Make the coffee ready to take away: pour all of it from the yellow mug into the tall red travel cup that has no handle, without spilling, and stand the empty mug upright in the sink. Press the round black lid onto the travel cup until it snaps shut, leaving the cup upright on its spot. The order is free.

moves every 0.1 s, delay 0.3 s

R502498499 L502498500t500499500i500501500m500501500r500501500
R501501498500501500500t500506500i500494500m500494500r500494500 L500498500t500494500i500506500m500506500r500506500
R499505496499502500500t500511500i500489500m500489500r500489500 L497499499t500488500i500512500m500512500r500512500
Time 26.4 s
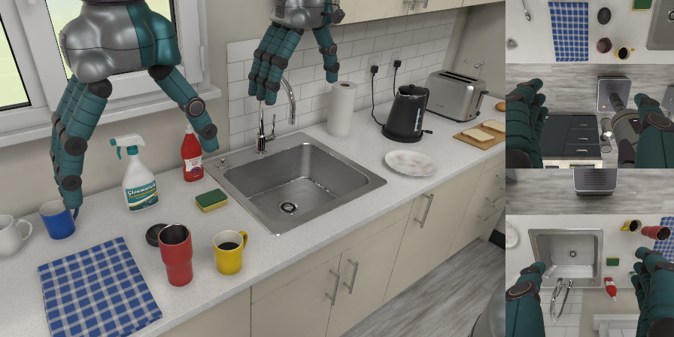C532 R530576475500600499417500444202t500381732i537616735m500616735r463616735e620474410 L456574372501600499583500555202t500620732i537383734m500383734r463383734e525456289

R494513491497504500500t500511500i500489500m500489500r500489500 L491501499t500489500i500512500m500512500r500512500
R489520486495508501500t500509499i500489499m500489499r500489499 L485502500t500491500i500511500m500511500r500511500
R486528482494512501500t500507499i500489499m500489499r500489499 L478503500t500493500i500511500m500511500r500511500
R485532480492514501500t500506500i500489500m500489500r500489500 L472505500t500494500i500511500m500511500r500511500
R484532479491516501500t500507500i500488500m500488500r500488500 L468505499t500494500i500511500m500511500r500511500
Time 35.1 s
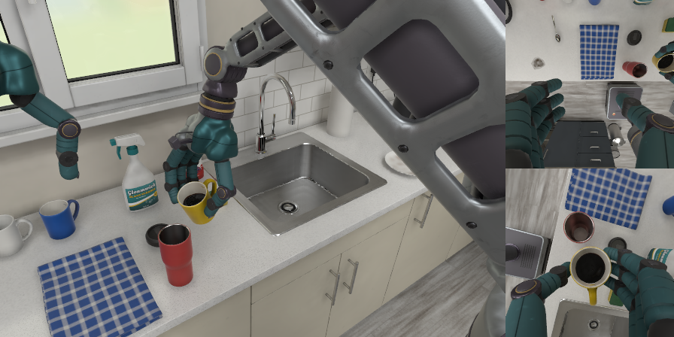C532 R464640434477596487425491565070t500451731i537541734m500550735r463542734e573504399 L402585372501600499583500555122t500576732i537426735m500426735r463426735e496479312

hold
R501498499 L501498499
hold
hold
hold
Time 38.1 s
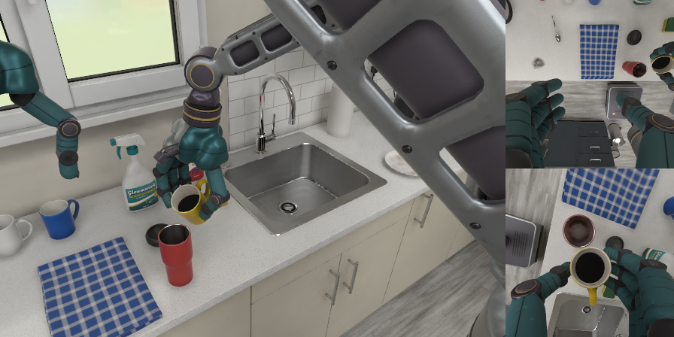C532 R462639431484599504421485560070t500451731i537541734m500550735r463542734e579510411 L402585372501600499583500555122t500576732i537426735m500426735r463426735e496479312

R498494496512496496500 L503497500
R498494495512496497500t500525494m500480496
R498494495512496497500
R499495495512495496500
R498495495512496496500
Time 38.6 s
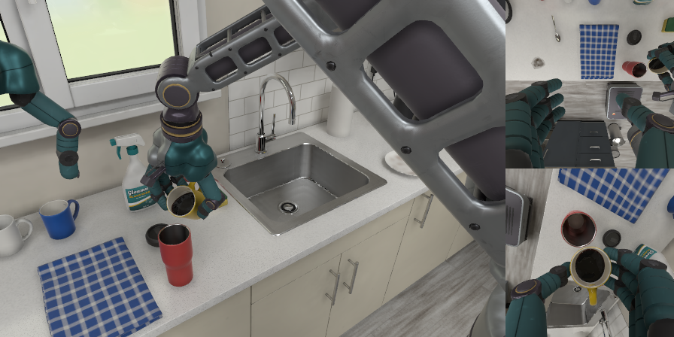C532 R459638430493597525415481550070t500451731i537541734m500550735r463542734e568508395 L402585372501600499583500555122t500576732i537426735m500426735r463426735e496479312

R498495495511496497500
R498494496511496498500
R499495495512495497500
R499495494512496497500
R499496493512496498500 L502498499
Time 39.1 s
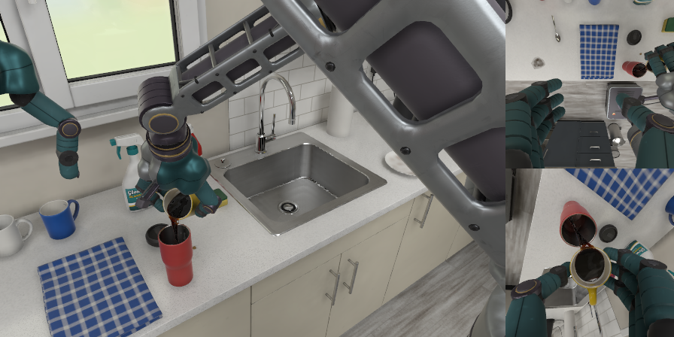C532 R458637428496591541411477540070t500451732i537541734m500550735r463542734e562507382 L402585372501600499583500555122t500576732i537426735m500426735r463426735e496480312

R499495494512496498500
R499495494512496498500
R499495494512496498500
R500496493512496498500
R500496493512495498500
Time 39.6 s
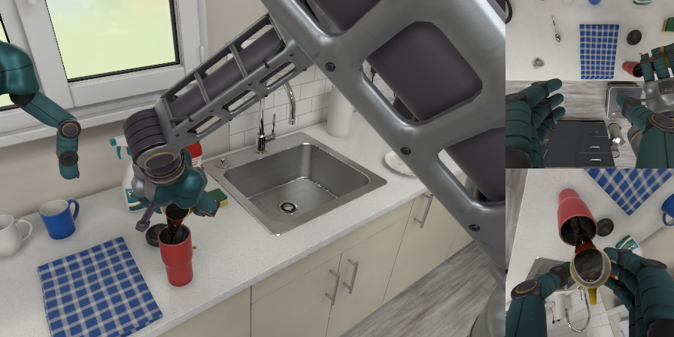C532 R456636426495580560407474527070t500451732i537541734m500550735r463542734e557508368 L402585372501600499583500555122t500576732i537426735m500426735r463426735e496480313

R500496493512495498500
R500496493512496498500
R500496493512496499500
R500497492513496499500
R500497492513495499500
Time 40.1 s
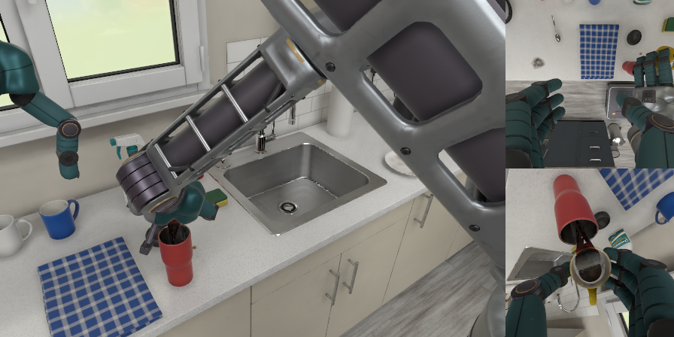C532 R455635424492568573405473515070t500451732i537541734m500550735r463542734e553510354 L402585372501600499583500555122t500576732i537426735m500426735r463426735e496480313

R501498491513495499500
R501497492514495500500e491521473
R502497491514496500500
R502497492514496500500e491525477
R501498491513495500500e492523486
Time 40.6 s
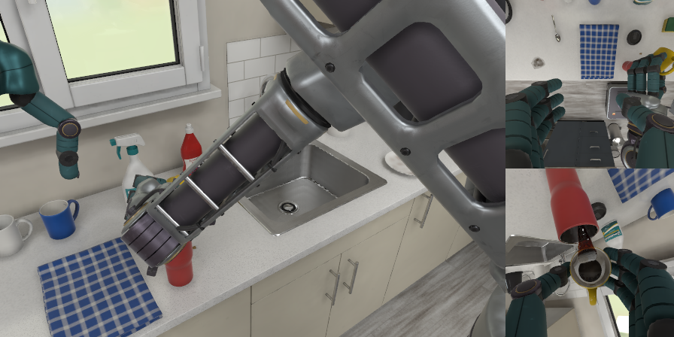C532 R453633421486548586404472500070t500451732i537541734m500550735r463541734e549515339 L402585372501600499583500555122t500576732i537426735m500426735r463426735e496480313

R502498493511496500500e492522494
R502498495508497500500e494517499
Re495513502
hold
R502497500501500500500
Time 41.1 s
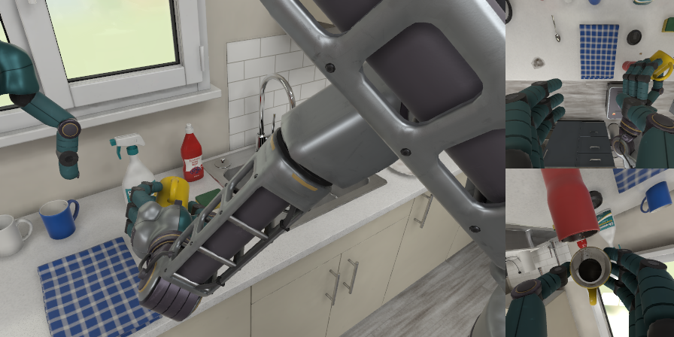C532 R453632418479528594405473487070t500451732i537541734m500550735r463541734e547524329 L402585372501600499583500555122t500576732i537426735m500426735r463426735e496480313

hold
hold
hold
hold
hold
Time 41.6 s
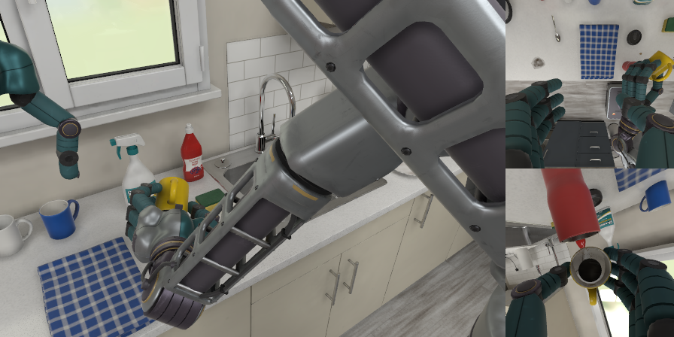C532 R453632417479526594405474485070t500451732i537541734m500550735r463541734e546526328 L402585372501600499583500555122t500576732i537426735m500426735r463426735e496480313

hold
hold
R502497500499501500500m500480495r500490498
R502497502497502500500
R502497505492503500500
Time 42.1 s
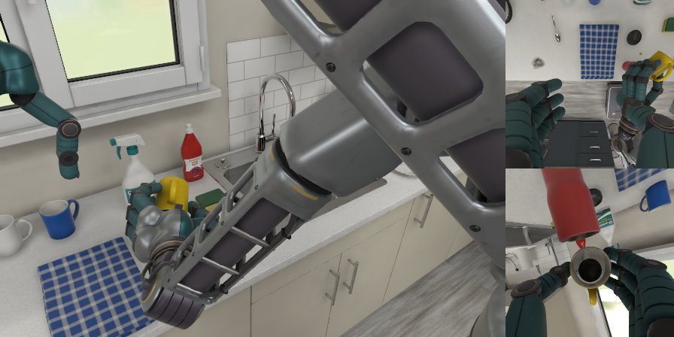C532 R453632417479526594405474486070t500451732i537541734m500550735r463541734e546526328 L402585372501600499583500555122t500576732i537426735m500426735r463426735e496480313

R502497507488504500500
R503497510485505500500
R503498510483506500500
R503499511481507501500
R504499510481507502500
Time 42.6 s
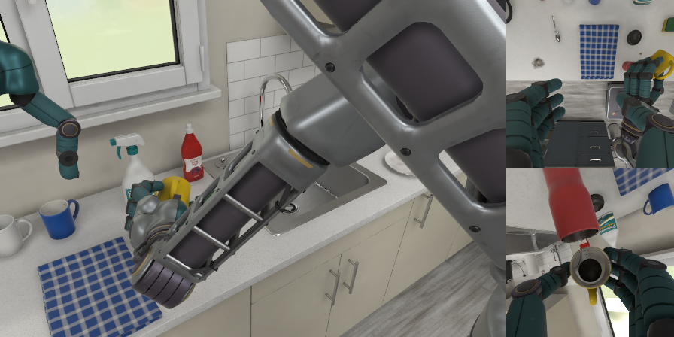C532 R453633419483535592404473492070t500451732i537540734m500549735r463542734e547522334 L402585372501600499583500555122t500576732i537426735m500426735r463426735e496480313

R505498511481507502500
R505497514482506503500
R504491529486506505500
R506488545489507507500e513498548 L503498500
R511488554490508508500 L504500503
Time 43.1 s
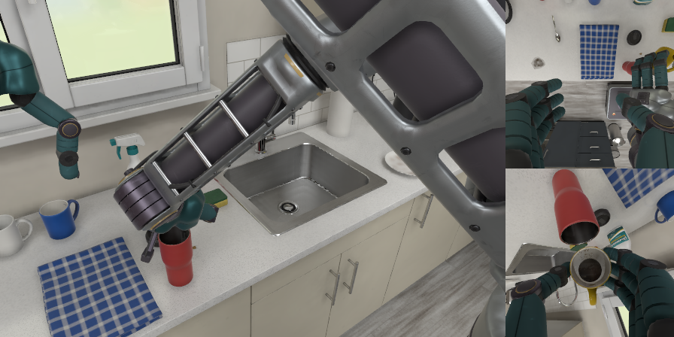C532 R455635424493565576405473514070t500451732i537540734m500549735r463541734e552513354 L402585372501600499583500555122t500576732i537426735m500426735r463426735e496480313

R520492554489509509500 L506503508500501500500
R528497549488509511500 L509507516500502500500
R534501543488510511500 L512512523500504500500
R536504539487511511500 L516518532500505501500
R535505535487511511500 L518521538500507501500
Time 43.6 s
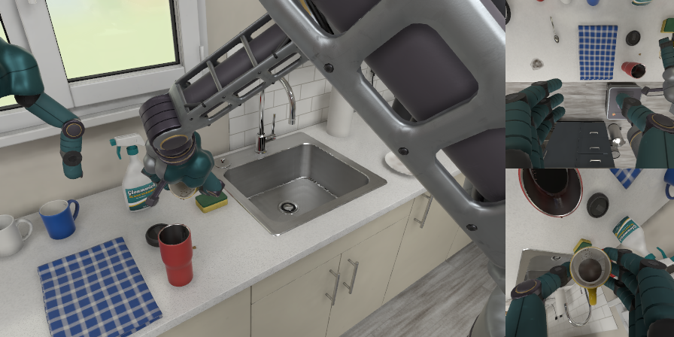C532 R460632447494579561412467534070t500451732i537540734m500549735r463542734e560508378 L403586375501600499584500555122t500576732i537426735m500426735r463426735e496480313

R535505534487511511500 L519524542500509501500
R534505532487510510500 L519524542500510500500
R533504532487510510500 L520524543501510500500
R533504532487511510500e538506546 L520524543502510501500
R533504532487511510500e540510546 L520524543502511501500
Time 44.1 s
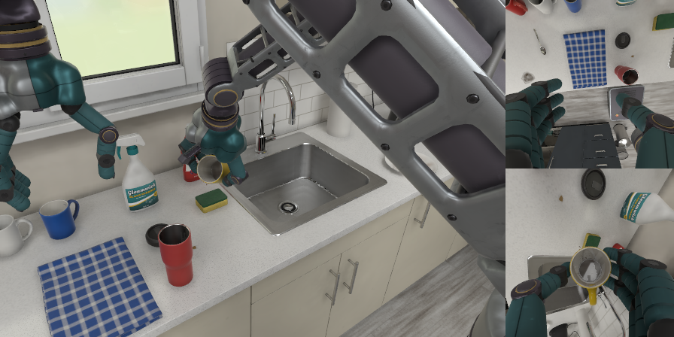C532 R476636466487589544428461557070t500451732i537540734m500549735r463541734e577499400 L411598393501600498590500544122t500576732i537426735m500426735r463426735e496484323

R533505532487511510500e541512543 L520524542501512501500
R533506531487510511500e542516542 L520525542501512501500
R533507531486510511500e543519541 L519526542502511501500
R533508532486510511500e544523540 L519529539502511500500
R533511532487511511500e545529540 L517531537502511501500
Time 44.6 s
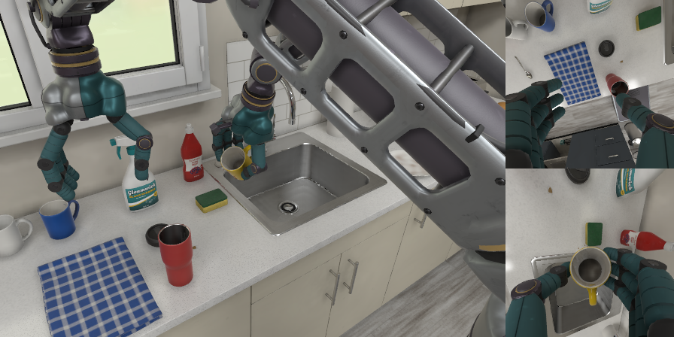C532 R492640482477594527448465578070t500451732i537540734m500549735r463541734e598499421 L420611416501600498597500525122t500576732i537426735m500426735r463426735e495494336

R533516531487511511500e545535539 L516534536501511501500
R533522530487511511500 L516536534501510501500
R531530528487510511500 L514540530502509501500
R528537525487510511500 L512543526502509501500
R523544520487510511500 L509546519502508501500
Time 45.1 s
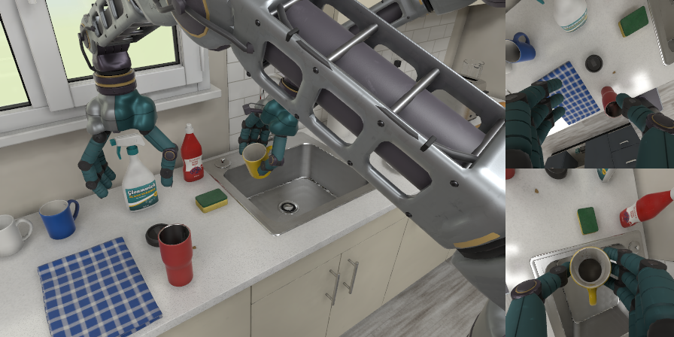C532 R507647498463592511470477593070t500451732i537540734m500549735r463541734e621508439 L428628436501600498600499505122t500576732i537426735m500426735r463426735e495507350

R518549516489510511500 L506546513502506501500
R513553510491508509500 L502542505502504501500e492532508
R508554505493507507500 L501534500e492526504
R503554500496504505500 L499522498e495519503
R500553497 L500513497
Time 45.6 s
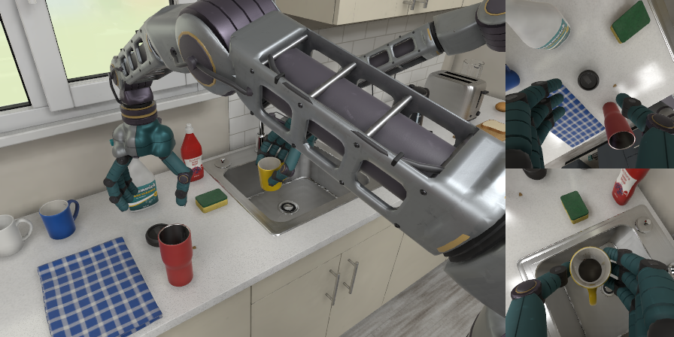C532 R517666509450587499487494599070t500451732i537540734m500549735r463542734e640533454 L432650447500600498600500491122t500576732i537426735m500426735r463426735e494524361

R500549497
R500541497 L500499498501500500500
R501528497
R500517497 L501498499
R500506498
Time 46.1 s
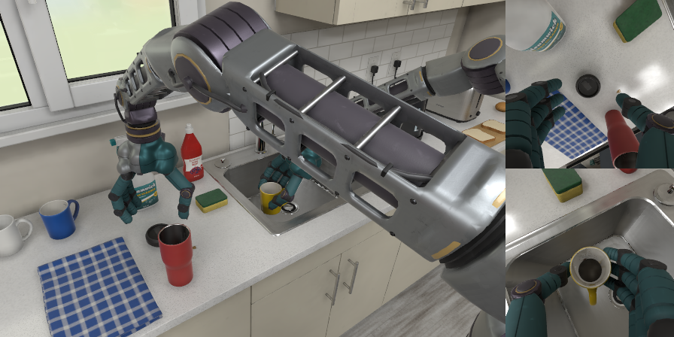C532 R519696511444583495493501600070t500451732i537540734m500549735r463542734e643559459 L433662448500600500599500490122t500576732i537426735m500426735r463426735e492530362

hold
hold
L501498498
hold
hold
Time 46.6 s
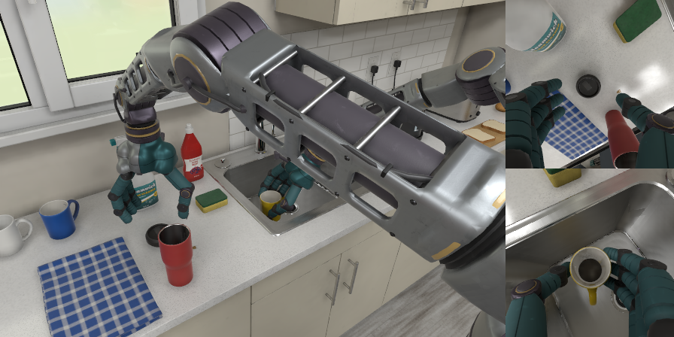C532 R519703510444583496493500600070t500451732i537540734m500549735r463542734e642566459 L432662448500600500599500490122t500576732i537426735m500426735r463426735e492530362

R499497499 L500498498
hold
hold
hold
hold
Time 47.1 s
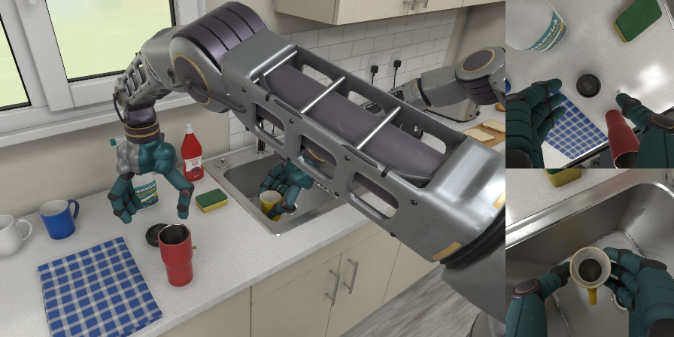C532 R519703510444583496493500600070t500451732i537540734m500549735r463542734e641566458 L432662447500600500599500490122t500576732i537426735m500426735r463426735e492530362

R501501499 L501501498t500499500i500501500m500501500r500501500
R501505498 L501506499t500494500i500503500m500503500r500503500
R501511498499501500500 L500515499t500496500i500504500m500504500r500504500
R500515499e496526498 L500522499t500493500
R501516499e496527498 L501527498t500499500
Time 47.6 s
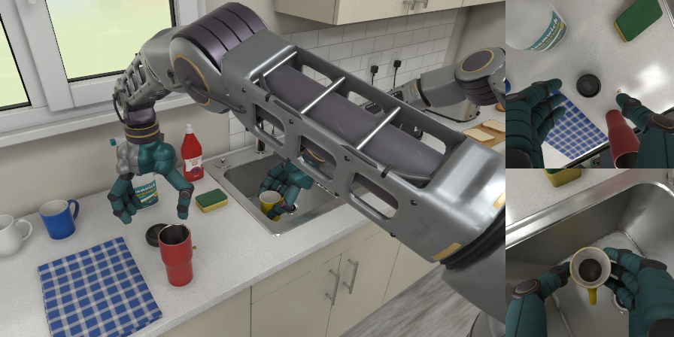C532 R519704510444583496493500600070t500451732i537540734m500549735r463542734e641566458 L432662447500600500599500490121t500576732i537426735m500426735r463426735e492530362

R501516499500500501500e496525497 L501527499t500498500i500502500m500502500r500502500
R501511499 L501524499t500490499i500506500m500506500r500506500
R501509498 L500519498t500496500i500505500m500505500r500505500
R500505498 L500512499i500505500m500505500r500505500
R501504498 L500507499t500496500i500503500m500503500r500503500
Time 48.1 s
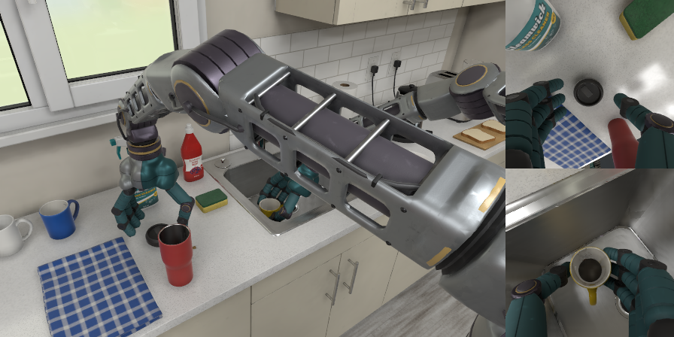C532 R518712510444582495493502600070t500451732i537540734m500549735r463542734e640575458 L432675448500600499599499489112t500571732i537430735m500430735r463430735e491538364

R502502499 L501504499t500499500
L501503499t500497500
R501502499 Lt500492499i500505499m500505499r500505499
Lt500501500i500502500m500502500r500502500
L501498499t500498500i500502500m500502500r500502500
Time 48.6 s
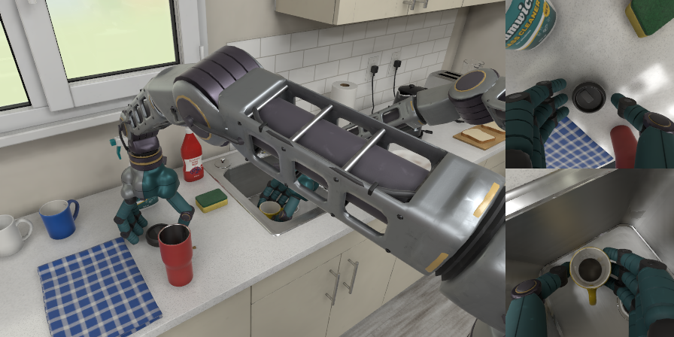C532 R518715510443582496494501600070t500451732i537540734m500549734r463541734e640578457 L432681447500600500599500490100t500564732i537436735m500436735r463436735e491544365

Lt500495500i500506500m500506500r500506500
Lt500488500i500512500m500512500r500512500
Lt500488500i500512500m500512500r500512500
Lt500488500i500512500m500512500r500512500
Lt500501500i500512500m500499500r500512500
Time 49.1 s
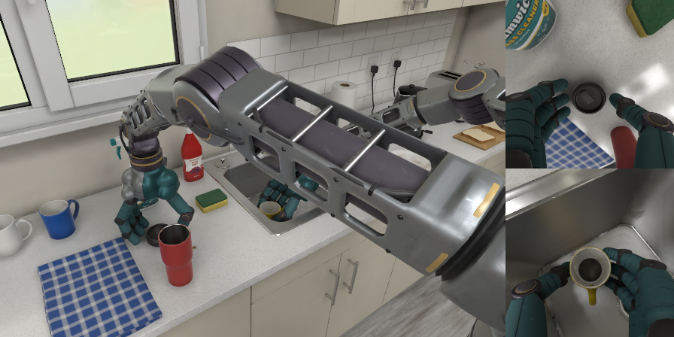C532 R518715510443582496494501600070t500451732i537540734m500549734r463541734e640578457 L432682447500600500599500490089t500559732i537442734m500442734r463442734e491544365

Lt500496499i500501500m500503499r500501500
Lt500486497i500502499m500509498r500502499
Lt500475494i500505498m500514498r500505498
Lt500474493i500508497m500516497r500508497
Lt500475493i500509498m500523496r500510498
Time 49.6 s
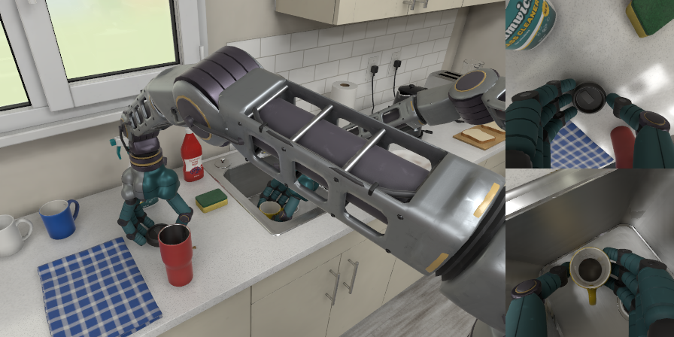C532 R518715510443582496494501600070t500451732i537540734m500549734r463541734e640578457 L432682447500600500599500489077t500552732i537456735m500447735r463456735e491544365

Li500508499m500526496r500510498
hold
hold
R501500499
R501499499t500519496i500493498m500485497r500493499
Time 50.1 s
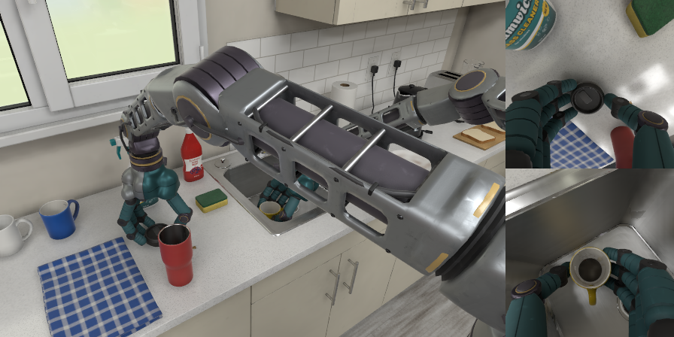C532 R518715510443582496494501600070t500451732i537540734m500549734r463541734e640578457 L432682447500600500599500489074t500547731i537459733m500444735r463458733e491544365

Rt500506499i500498500m500495499r500498500
Rt500499500i500501500m500501500r500501500
Rt500499500m500501500r500501500
Rt500499500i500502500m500502500r500502500
Rt500498500i500503500m500502500r500503500
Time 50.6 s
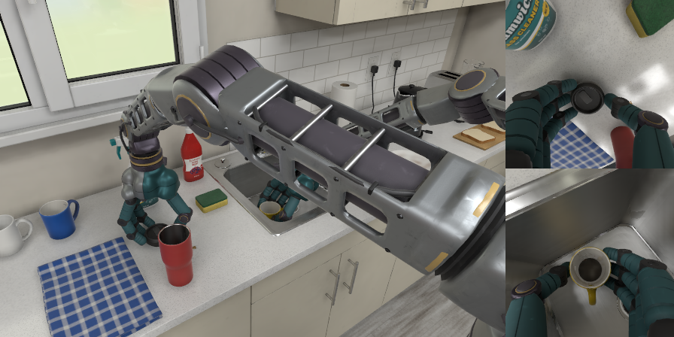C532 R518715510443582496494501600072t500450732i537540734m500550734r463542734e640578457 L432682447500600500599500490074t500547731i537460733m500444735r463459733e491544365

Rt500495500i500508500m500506500r500508500
Rt500488500i500515501m500511500r500515500
Rt500484500i500519501m500515500r500518500
Ri500517500m500512500r500516500
Rm500506500
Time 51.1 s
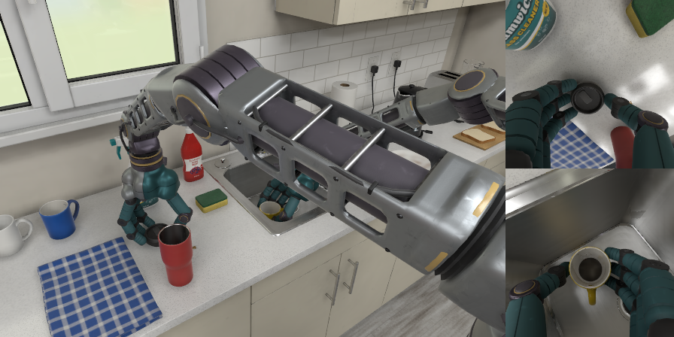C532 R519715510443582495494501600081t500446732i537546734m500554734r463548734e640578457 L432682447500600500599500490074t500547731i537460733m500444735r463459733e491544365

Rt500497500i500505500m500501500r500504500
Rm500499500 L501498499
R501497499 L501494499
R502495499 L501488499
R503490500 L501477499
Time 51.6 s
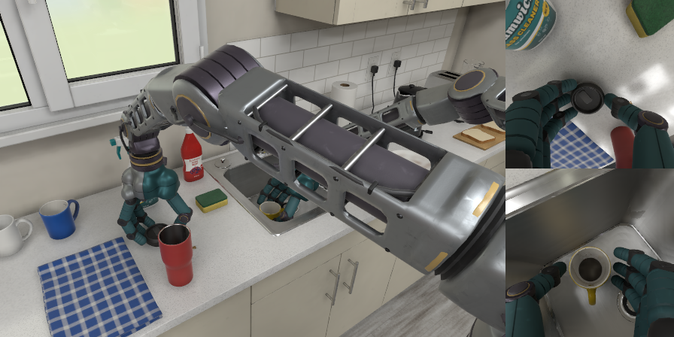C532 R519715510443582495494501600107t500432732i537565734m500567735r463566734e640578457 L432682447500600500599500490074t500547731i537460733m500444735r463459733e491544365

R505486499 L501467499
R509477499 L501456499
R513469500 L501449498
R515458501 L502445498
R515451500 L502444498
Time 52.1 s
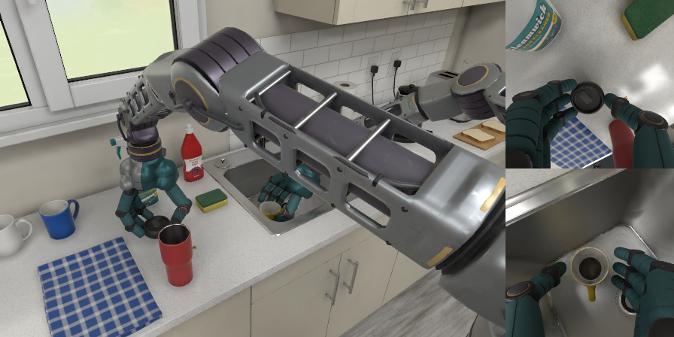C532 R520712510443582496494501600107t500432732i537566735m500567735r463566734e641575458 L432672448500600500599501489074t500547731i537460734m500444735r463459733e491538364

R514447500 L504445495
R513446499 L506447489
R512446499 L512454479
R513446497e515469496 L517462468
R519450493e520471495 L522476459
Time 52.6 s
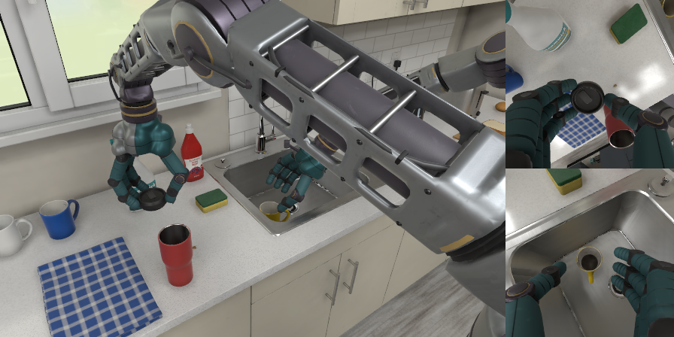C532 R527690510443582497495500600107t500432732i537566735m500567735r463566734e650555459 L433645447499600501599501490074t500547731i537460734m500444735r463459733e494521359

R526454488e525469493 L526487454
R533461483e530471492 L527497452
R537467480e534474490 L526499454e502476474
R539473478 L522500460e501484479
R539476478 L518500468e501490485
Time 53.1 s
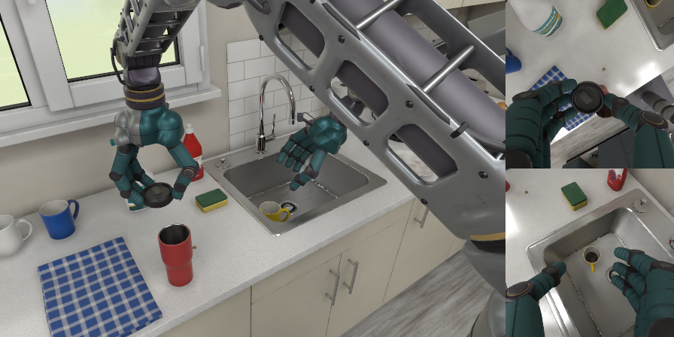C532 R537665507443582497495500600107t500432732i537566735m500567735r463566734e662534456 L443632429498600501599502490074t500547731i537460734m500444735r463459733e498496344

R535479481 L512500478
R528483484 L508500486
R519489489 L503499493
R511493493
R504496496
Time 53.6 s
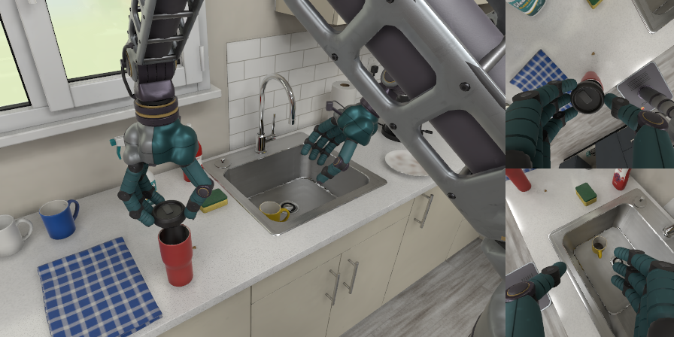C532 R557652497443582498495499600107t500432732i537566735m500567735r463566734e680517449 L453633412499600501599501490074t500547731i537460734m500444735r463459733e502483331

hold
hold
hold
R501498499 L501502498497500500500t500477495i500508498m500526495
L502506498494500501500
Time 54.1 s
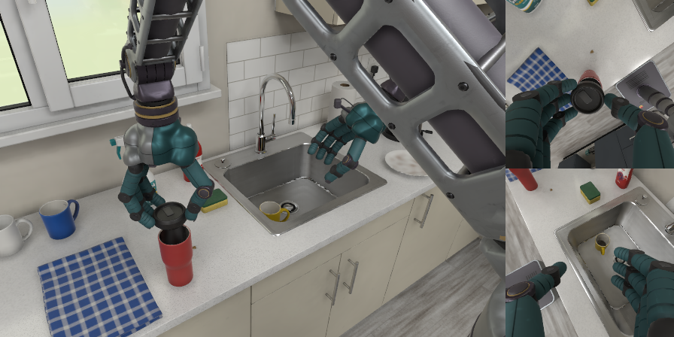C532 R561651495444582496494501600107t500432732i537566735m500567735r463566734e685514446 L453633412500600500599500490074t500547731i537460734m500444735r463459733e501483331

L503511499492501501500
L503513500491501501500
L502514500489500502500
L502512502488500502500
L502509503491500502500
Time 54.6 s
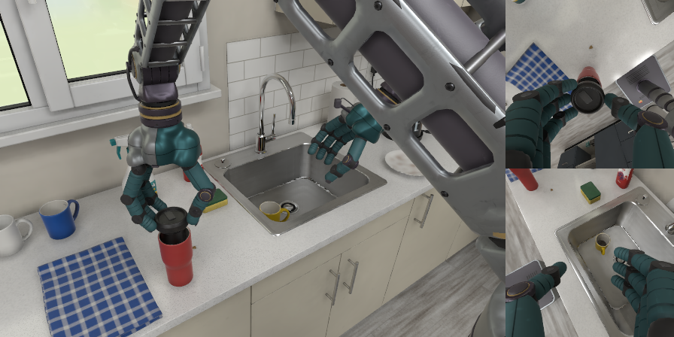C532 R561650495444582496494501600107t500432732i537566735m500567735r463566734e685514446 L454636411500600492599499489074t500547732i537460733m500445735r463459733e502486336

L501507502
L501505503
L500502503502500501500
R500498498 L500502501507500500500
L499503496513501499500
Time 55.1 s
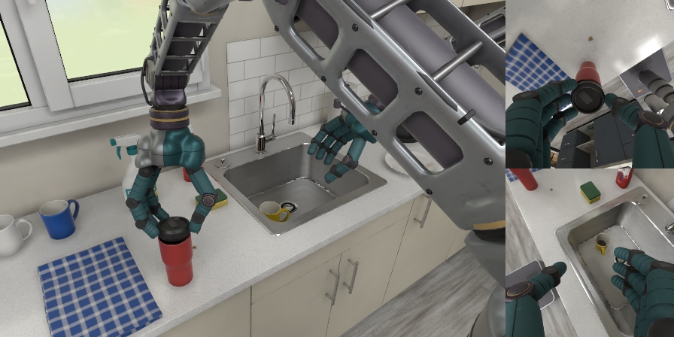C532 R561651495444582495494501600107t500432732i537566735m500567735r463566734e685514446 L454642412498597477599499490074t500547732i537460733m500445735r463459733e503495349

L499503491516500498500
L499502489516500498500
L500501492511500498500
L500501496
R500499500 Lt500476494i500507498r500507499
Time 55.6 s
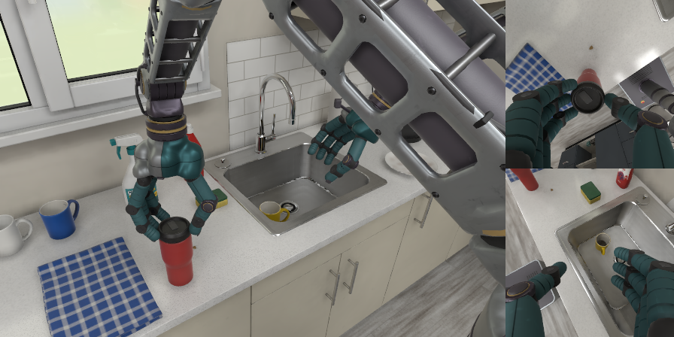C532 R561650495443582495494501600107t500432732i537566735m500567735r463566734e685515446 L454645412499600494599501489074t500548732i537460733m500445735r463459733e501490341

hold
hold
hold
L501503498
L501506498
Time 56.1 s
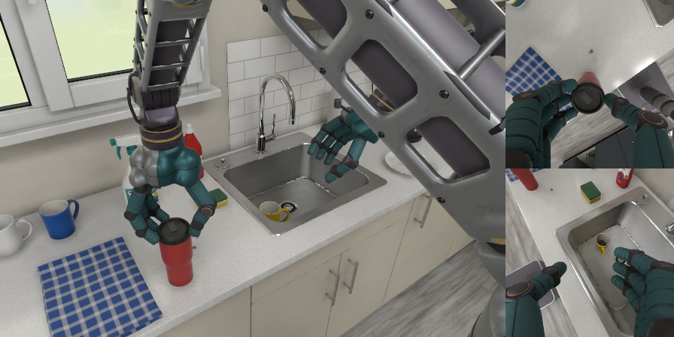C532 R561651495444582495494501600107t500432732i537566735m500567735r463566734e685515447 L454645411500600501599500489074t500548732i537460733m500445735r463459733e499488334

L501507498
R499499499 L500508498
L500508498
Lt500474493m500520497r500508498
hold
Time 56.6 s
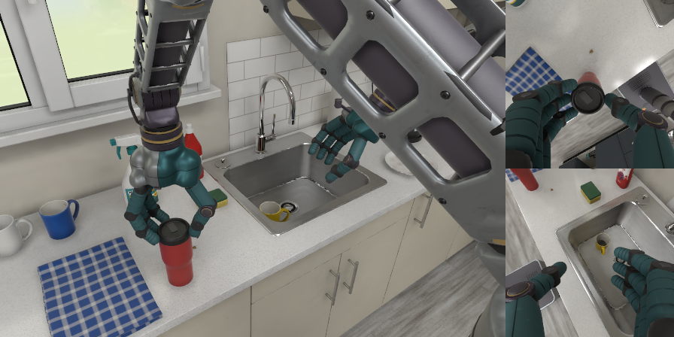C532 R561650495443582495494501600107t500432732i537566735m500567735r463566734e685514446 L454645411499600501599501489074t500548732i537461733m500445735r463459733e499488334

hold
L501504498
L501501497
L500498498
L500495498
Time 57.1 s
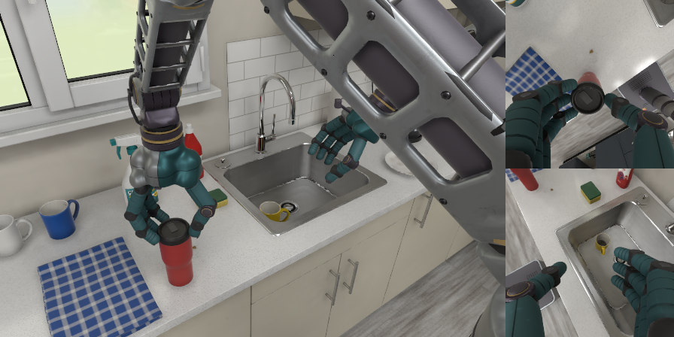C532 R561651495443582495494501600107t500432732i537566735m500567735r463566734e685515447 L454646411499600501599501489074t500547732i537460733m500445735r463459733e499488335

L501493498
L501492498
hold
L500495499
hold
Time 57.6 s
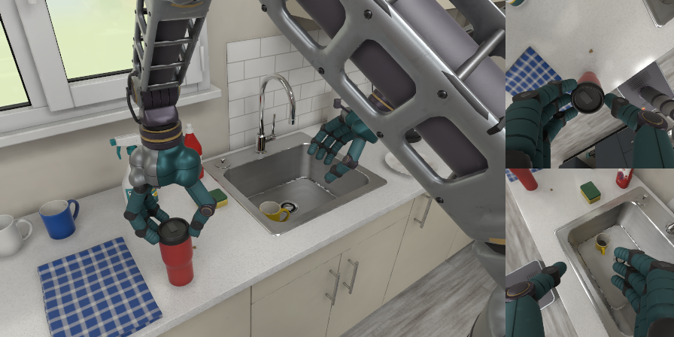C532 R561651495444582495494501600107t500432732i537566735m500567735r463566734e685515446 L454645411500600500599500489074t500547732i537460733m500445735r463459733e499487334

hold
hold
L501499499
L501502499
L501503498
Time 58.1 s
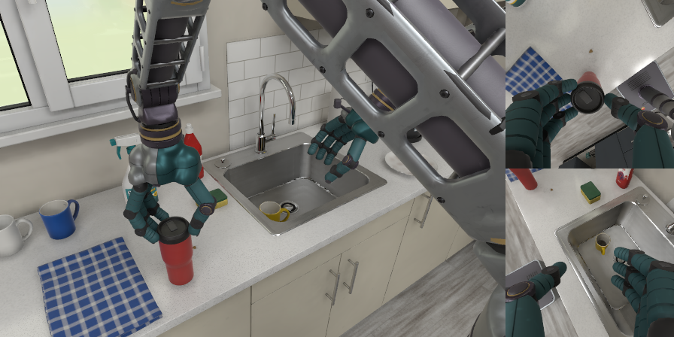C532 R561651495444582495494501600107t500432732i537566735m500567735r463566734e685514446 L454644411500600501599500489074t500547732i537460733m500445735r463459733e499487334

L500501498t500481495i500505499m500516498r500506499
Lt500494499i500502500m500505500r500502500
Lt500501500i500499500m500499500r500499500
Lt500501500i500499500m500499500r500499500
L500500499t500501500i500498500m500498500r500498500
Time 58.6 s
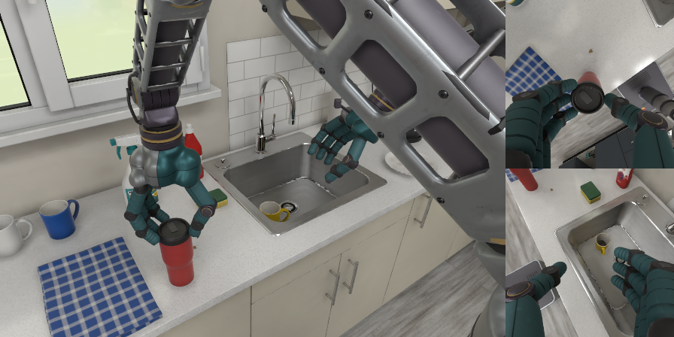C532 R561651495444582495494501600107t500432732i537566735m500567735r463566734e685514446 L454645411500600501599500489075t500547732i537460733m500444735r463459734e499488334

Lt500502500i500497500m500498500r500497500
Lt500506500i500492500m500495500r500492500
Lt500513499i500484500m500490499r500485500
Lt500520500i500481501m500486500r500482501
Lt500515500i500485501m500490500r500485501
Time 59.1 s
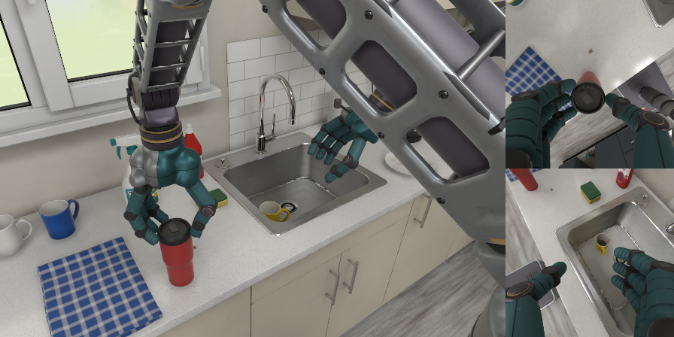C532 R561651495444582495494501600107t500432732i537566735m500567735r463566734e685515446 L454645411500600501599500489081t500551732i537457734m500442735r463456734e499488334

Lt500507500m500496499
Li500496500m500501499
Lm500503500
L500497499m500504500
L500495499m500505500
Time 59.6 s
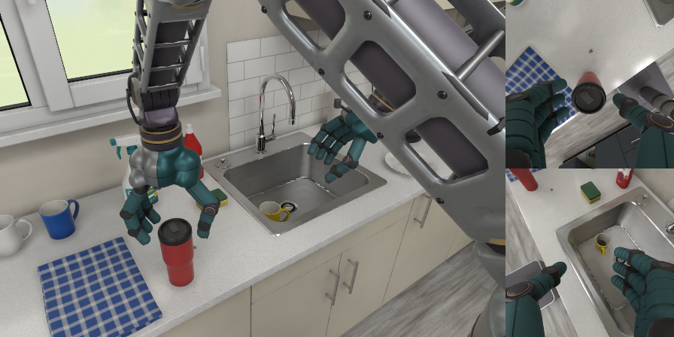C532 R561651495444582495494501600107t500432732i537566735m500567735r463566734e685515446 L454646411500600501599500489111t500568732i537437735m500429735r463436735e499488334

L501490499
L501485498
L501475498
L501467497
L505458494
